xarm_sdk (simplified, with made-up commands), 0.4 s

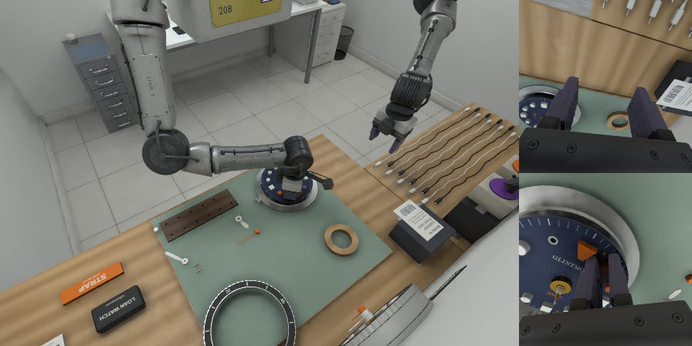R 380 -38 61, 0 0 -100, 70 -71 0, 12. L 451 247 191, 0 1 -100, 100 9 0, 60. Base. Camera 736 -409 756, -52 37 -77, 56 83 2
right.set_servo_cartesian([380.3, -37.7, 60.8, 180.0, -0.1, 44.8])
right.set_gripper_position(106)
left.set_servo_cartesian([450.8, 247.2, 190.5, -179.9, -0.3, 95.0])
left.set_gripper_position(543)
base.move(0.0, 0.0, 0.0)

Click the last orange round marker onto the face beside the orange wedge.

right.set_servo_cartesian([379.3, -37.9, 66.0, 180.0, 0.0, 44.7])
right.set_gripper_position(61)
left.set_servo_cartesian([450.5, 247.7, 191.0, -179.9, -0.3, 95.0])
base.move(0.0, 0.1, 0.0)
